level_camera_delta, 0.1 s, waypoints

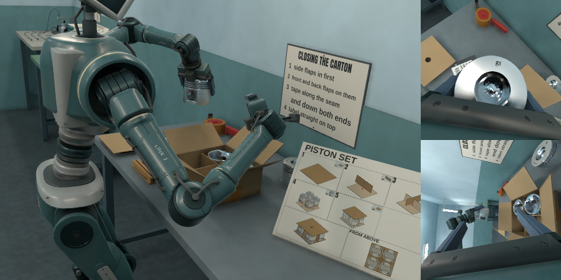R 152 386 1217, -8 20 98, 37 92 -16, 110. L -23 410 1587, 21 87 45, 91 0 -42, 105. Base. Camera 733, 2 36 93, 100 -5 0

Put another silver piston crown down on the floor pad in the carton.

R499499499500500500500 L498496498500500500489 B513492569
